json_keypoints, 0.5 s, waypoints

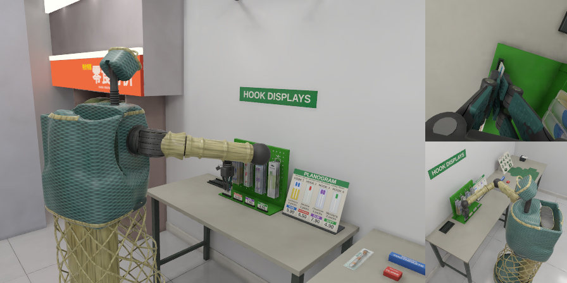R 724 -282 67, 2 -1 -100, 96 -29 2, 2. Base. Camera -1028 -1177 798, 85 49 -21, 50 -86 2
{"arm": {"points": [721.2, -280.9, 187.2, 713.2, -278.5, 67.0, 734.5, -285.0, 67.5]}, "base": [0.0, 0.0, 0.000]}

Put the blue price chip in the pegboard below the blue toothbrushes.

{"arm": {"points": [722.6, -281.3, 175.7, 714.7, -279.0, 55.6, 733.8, -284.9, 55.9]}}
